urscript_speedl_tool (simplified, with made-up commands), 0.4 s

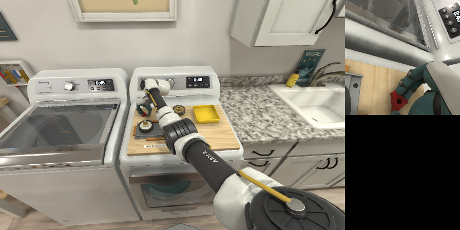R -158 545 650, -1 100 5, -92 -2 39, 26, tips 16 28 124, 23 68 125, 6 69 125, -10 40 62, -21 40 56. Base. Head -33 40. Camera 1544, 0 65 76, 100 0 0

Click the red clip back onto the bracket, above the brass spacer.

speedl(in_tool([0.001, 0.001, -0.016, 0.00, 0.00, 0.00]), a=5)
rq_move(226)
set_thumb([0.000, 0.000, 0.000])
set_index([-0.001, 0.001, 0.002])
set_middle([0.000, 0.000, 0.000])
set_ring([0.000, 0.003, -0.008])
set_little([-0.001, 0.000, -0.007])
set_base([0.000, 0.000, 0.000])
set_head([0.00, 0.00])
